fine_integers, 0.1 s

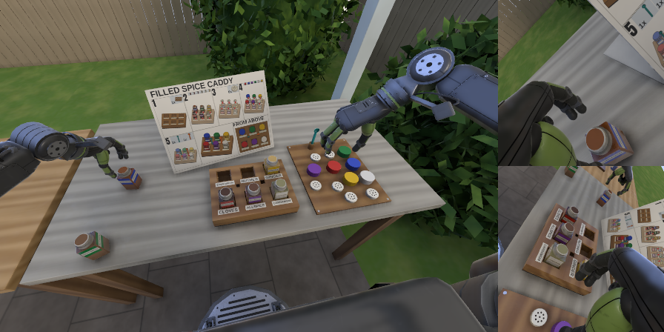R 411 -331 210, -1 0 -100, 18 98 0, 61, tips 15 9 125, 23 84 126, 6 85 125, -10 41 66, -22 39 60. L 566 325 105, -1 1 -100, -99 14 1, 64, tips 15 -7 124, 24 -86 126, 6 -86 125, -10 -40 66, -22 -39 60. Base. Head -11 50. Camera 99 -15 571, 63 -12 -77, -19 -98 0
41126,-33072,20979,-2753,-31179,-29,6061,1518,896,12466,2337,8436,12562,598,8478,12536,-994,4057,6611,-2156,3919,5976,56588,32480,10511,20639,-23677,-154,6382,1515,-733,12441,2360,-8640,12555,604,-8592,12518,-1010,-4043,6617,-2161,-3884,5964,0,0,0,-1896,8727

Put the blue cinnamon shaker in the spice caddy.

41143,-33079,20967,-2750,-31179,-26,6059,1516,907,12468,2334,8439,12561,595,8481,12537,-995,4057,6615,-2137,3921,5989,56631,32429,10101,20638,-23673,-156,6272,1522,-1017,12440,2359,-8450,12554,602,-8350,12518,-1014,-4048,6631,-2135,-3884,5967,2,-3,2,-1866,8726
